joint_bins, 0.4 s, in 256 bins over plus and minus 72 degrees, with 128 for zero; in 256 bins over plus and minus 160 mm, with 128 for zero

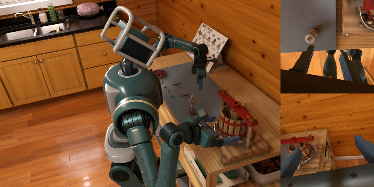R joints 15 44 50 142 -93 95 7, 353 -330 438, 87 39 -31, 41 -91 0, 110. L joints 97 59 -86 120 -82 96 60, 386 231 263, 0 0 -100, -2 -100 0, 54. Torso joints 419. Base. Camera 131 -982 1047, -6 83 -55, 99 0 -10

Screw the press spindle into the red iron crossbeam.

128 127 128 128 128 128 128 255 122 141 121 134 119 119 190 124 129 128 128 128
